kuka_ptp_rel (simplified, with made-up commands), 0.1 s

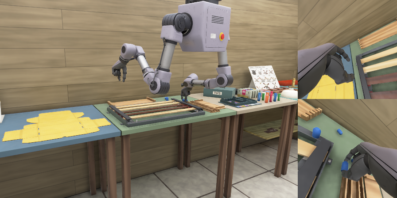R joints -17 1 103 -20 -54 36, 379 -322 35, 1 -1 -100, 88 -47 2, 13, tips 14 27 124, 22 66 125, 5 44 67, -11 40 60, -27 38 54. L joints 1 11 134 9 -97 8, 429 299 259, 0 0 -100, -100 -1 0, 26, tips 15 -18 124, 23 -75 125, 5 -43 74, -11 -40 66, -27 -38 59. Torso joints 731. Base. Camera -791 1159 462, 72 -66 -22, -67 -74 0

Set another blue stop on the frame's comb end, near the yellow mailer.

R: PTP_REL {A1 -0.14, A2 -0.15, A3 0.78, A4 0.03, A5 -0.60, A6 -0.31}
R: GRIP(0.0)
L: GRIP(26.1)
